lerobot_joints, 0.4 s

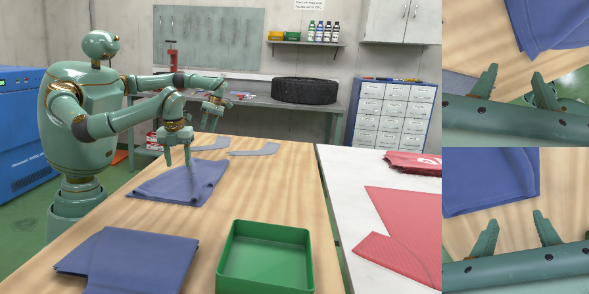R joints 85 44 -45 69 120 -136 -23, 621 -379 152, 10 10 -99, 100 -1 10, 55. L joints 111 27 -98 67 149 -107 40, 595 145 151, -16 -24 -96, -53 -80 29, 54. Torso joints 232. Base. Camera 951 -1411 525, -17 94 -28, 98 20 5
{"right_j1.pos": 84.7, "right_j2.pos": 43.9, "right_j3.pos": -45.3, "right_j4.pos": 69.0, "right_j5.pos": 119.9, "right_j6.pos": -135.6, "right_j7.pos": -22.9, "right_grip.pos": 50, "left_j1.pos": 111.5, "left_j2.pos": 26.8, "left_j3.pos": -97.8, "left_j4.pos": 67.0, "left_j5.pos": 149.3, "left_j6.pos": -106.6, "left_j7.pos": 39.6, "left_grip.pos": 49, "t1.pos": 231.6, "forward.pos": 0.0, "left.pos": 0.0, "turn_left.pos": 0.0}

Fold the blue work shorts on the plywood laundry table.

{"right_j1.pos": 81.2, "right_j2.pos": 48.0, "right_j3.pos": -46.3, "right_j4.pos": 77.1, "right_j5.pos": 122.2, "right_j6.pos": -134.4, "right_j7.pos": -19.4, "right_grip.pos": 47, "left_j1.pos": 110.4, "left_j2.pos": 26.8, "left_j3.pos": -97.6, "left_j4.pos": 72.0, "left_j5.pos": 144.6, "left_j6.pos": -104.2, "left_j7.pos": 38.0, "left_grip.pos": 49, "t1.pos": 231.5, "forward.pos": -0.1, "left.pos": 0.1, "turn_left.pos": 0.0}
